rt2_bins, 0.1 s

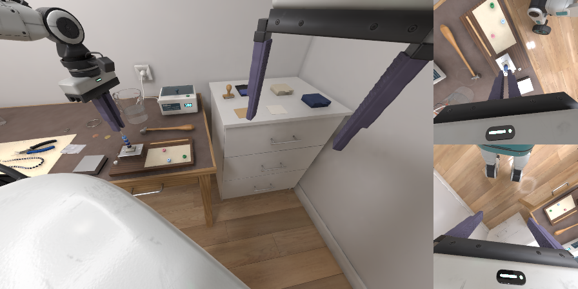R 369 51 309, 0 0 -100, 0 100 0, 128. L 282 540 158, 0 0 -100, -92 -39 0, 11. Camera 138 45 449, 60 40 -69, 55 -83 0

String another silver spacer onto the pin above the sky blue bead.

0 128 128 128 128 128 128 0 128 128 128 128 128 128 241
